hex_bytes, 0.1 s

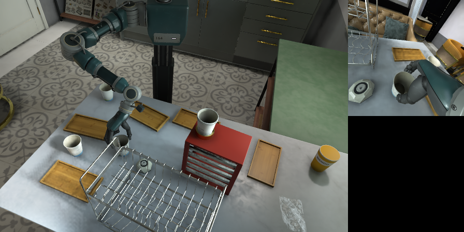R -198 859 648, 13 95 -28, -83 -5 -56, 66, tips 15 6 124, 24 88 125, 6 87 125, -10 40 62, -21 40 56. Base. Camera 947, 3 73 69, 100 -5 0

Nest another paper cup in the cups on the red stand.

81A8077A58008008007A28008008008008008008008008008008008007FE8007F2800800800
